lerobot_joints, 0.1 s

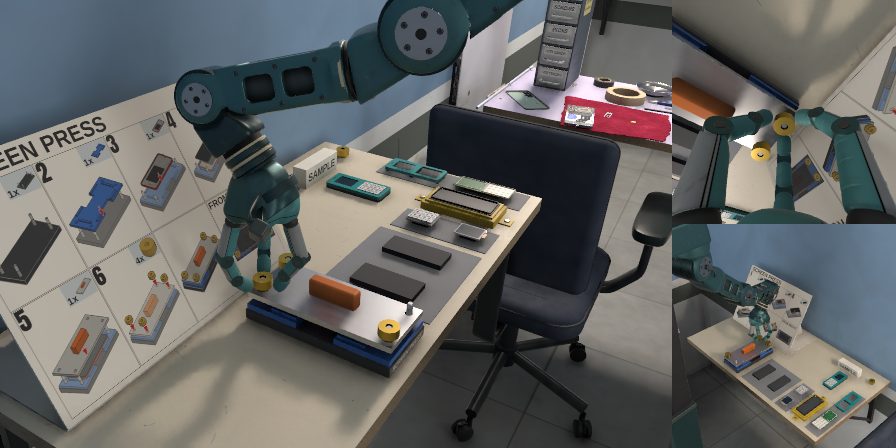R joints -13 40 35 11 -113 16, 490 115 903, 1 0 -100, 100 -3 1, 31, tips 0 -24 152, 21 12 152, -21 12 152. Torso joints 839. Base. Camera 118 741 1392, 35 -80 -49, -91 -41 3
{"j1.pos": -13.1, "j2.pos": 40.2, "j3.pos": 35.0, "j4.pos": 10.5, "j5.pos": -113.3, "j6.pos": 15.8, "grip.pos": 21, "thumb_x.pos": 0.0, "thumb_y.pos": -24.3, "thumb_z.pos": 152.0, "index_x.pos": 20.7, "index_y.pos": 11.9, "index_z.pos": 152.3, "middle_x.pos": -20.6, "middle_y.pos": 11.9, "middle_z.pos": 152.0, "t1.pos": 839.3, "forward.pos": 0.0, "left.pos": 0.0, "turn_left.pos": 0.0}

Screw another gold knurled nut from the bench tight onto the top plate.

{"j1.pos": -17.7, "j2.pos": 41.2, "j3.pos": 33.2, "j4.pos": -8.1, "j5.pos": -113.3, "j6.pos": -12.5, "grip.pos": 21, "thumb_x.pos": 0.0, "thumb_y.pos": -24.4, "thumb_z.pos": 152.0, "index_x.pos": 20.5, "index_y.pos": 11.7, "index_z.pos": 152.3, "middle_x.pos": -20.5, "middle_y.pos": 12.2, "middle_z.pos": 151.9, "t1.pos": 839.2, "forward.pos": -0.1, "left.pos": 0.0, "turn_left.pos": 0.0}
